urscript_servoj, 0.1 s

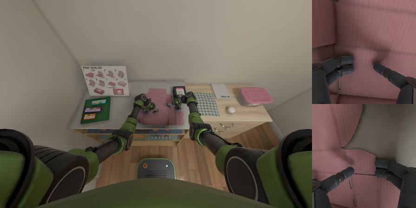R joints 6 27 50 54 -82 76, 619 -159 868, 6 23 -97, -6 -97 -23, 42, tips 0 -29 129, 12 30 131, -12 30 131. L joints -12 21 63 39 -78 93, 571 53 864, 0 1 -100, -3 -100 -1, 39, tips 0 28 129, 12 -28 130, -12 -28 130. Torso joints 761. Base. Head 0 57. Camera 98 1 1753, 54 0 -84, 0 -100 0
servoj([0.1124, 0.4645, 0.8694, 0.9485, -1.4383, 1.3195]) # right
rq_move(169) # right
set_thumb([0.000, -0.029, 0.129]) # right
set_index([0.012, 0.030, 0.131]) # right
set_middle([-0.012, 0.030, 0.131]) # right
servoj([-0.2018, 0.3595, 1.0935, 0.6888, -1.3651, 1.6306]) # left
rq_move(175) # left
set_thumb([0.000, 0.028, 0.129]) # left
set_index([0.012, -0.028, 0.130]) # left
set_middle([-0.012, -0.028, 0.130]) # left
set_torso([0.761])
set_base([0.000, 0.000, 0.0000])
set_head([0.0009, 0.9998])

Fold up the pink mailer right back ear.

servoj([0.1557, 0.4707, 0.8676, 1.0834, -1.5191, 1.2888]) # right
rq_move(197) # right
set_index([0.012, 0.027, 0.131]) # right
set_middle([-0.012, 0.028, 0.131]) # right
servoj([-0.2150, 0.3706, 1.0503, 0.6665, -1.3354, 1.6351]) # left
rq_move(142) # left
set_thumb([0.000, 0.045, 0.135]) # left
set_middle([-0.012, -0.028, 0.131]) # left
set_torso([0.760])
set_head([0.0029, 1.0000])
